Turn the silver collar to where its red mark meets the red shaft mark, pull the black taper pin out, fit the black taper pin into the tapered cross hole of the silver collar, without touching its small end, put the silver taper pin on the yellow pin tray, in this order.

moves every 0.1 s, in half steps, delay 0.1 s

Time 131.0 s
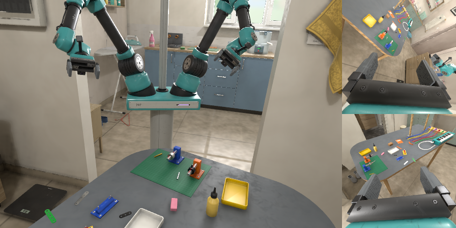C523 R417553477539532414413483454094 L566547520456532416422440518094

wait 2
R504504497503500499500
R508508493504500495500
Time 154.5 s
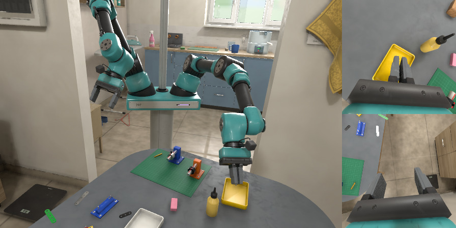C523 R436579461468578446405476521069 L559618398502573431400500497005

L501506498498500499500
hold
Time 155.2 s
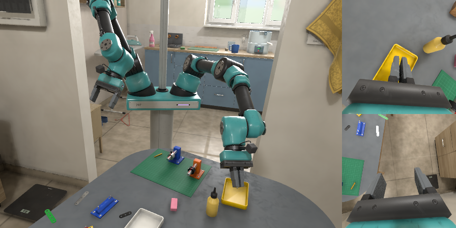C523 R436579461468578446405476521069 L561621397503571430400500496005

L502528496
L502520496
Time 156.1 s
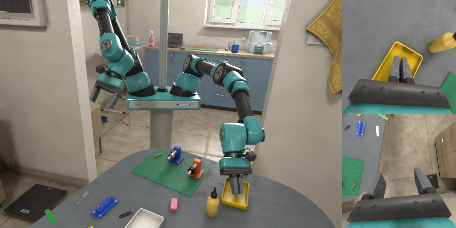C523 R436579461468578446405476521069 L561627396503571430400500496005

hold
hold
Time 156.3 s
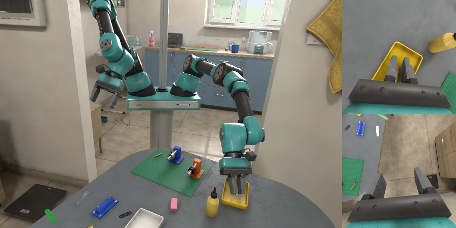C523 R436579461468578446405476521069 L561627396503571430400500496016

L500498500
L499486502
L498468504500500500514
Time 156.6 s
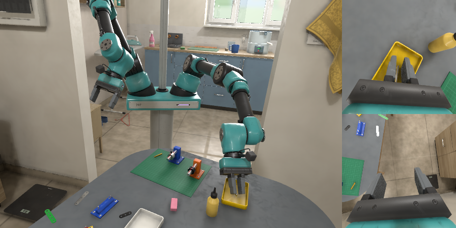C523 R436579461468578446405476521069 L561627396503571430400500496016

L499448511
L499432521500500500532
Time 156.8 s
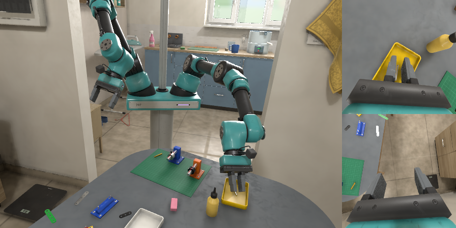C523 R436579461468578446405476521069 L561623397503571430400500496016

L498416532
L497414539500500500528
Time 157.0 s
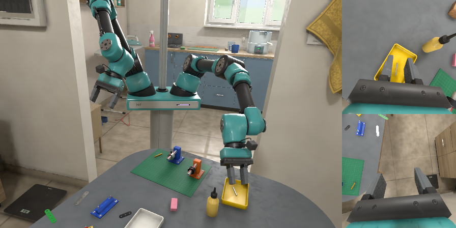C523 R436579461468578446405476521069 L561616399503571430400500496033

L499422539
L499436535502500501512
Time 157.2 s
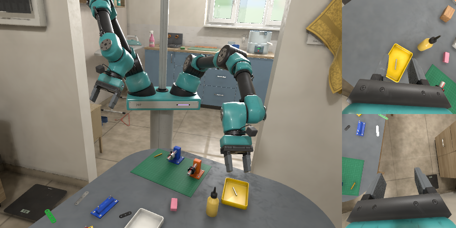C523 R436579461468578446405476521069 L560607403503571429400500496051

L499458521
L499478511
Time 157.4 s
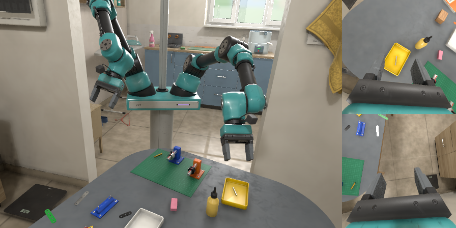C523 R436579461468578446405476521069 L560600407503571430400500496063

hold
hold
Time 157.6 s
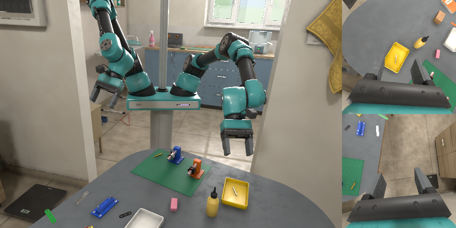C523 R436579461468578446405476521069 L560597408503571430400500496063

hold
L500500500
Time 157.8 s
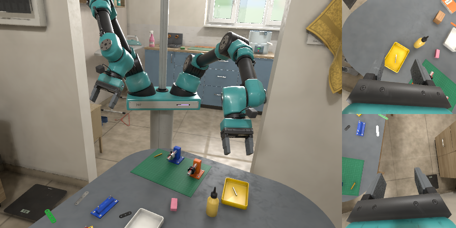C523 R436579461468578446405476521069 L560597409503571430400500496063

hold
hold
